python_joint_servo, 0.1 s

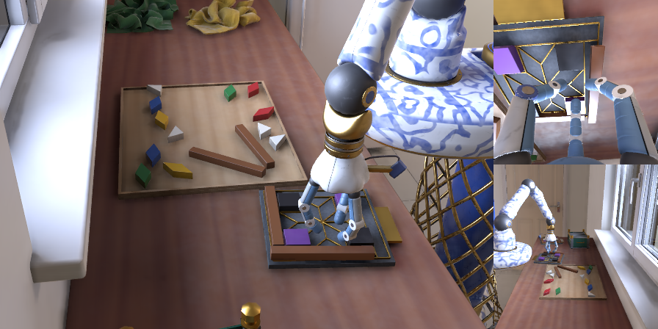R joints -60 42 -14 112 21 29 -18, 342 323 54, -1 0 -100, 66 76 0, 34, tips 0 -24 146, 22 12 146, -22 13 147. Torso joints 566. Base. Camera 640 1050 667, -17 -82 -54, -98 18 3
arm.servo_j([-1.050, 0.734, -0.249, 1.951, 0.369, 0.502, -0.319])
arm.gripper.move(0.034)
arm.move_thumb(0.000, -0.024, 0.146)
arm.move_index(0.022, 0.012, 0.146)
arm.move_middle(-0.022, 0.013, 0.147)
torso.move(0.566)
base.move(0.000, 0.000, 0.000)

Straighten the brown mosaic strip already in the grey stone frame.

arm.servo_j([-1.015, 0.750, -0.208, 1.904, 0.312, 0.515, -0.433])
arm.gripper.move(0.033)
arm.move_thumb(0.000, -0.025, 0.146)
arm.move_index(0.022, 0.013, 0.146)
arm.move_middle(-0.021, 0.013, 0.147)
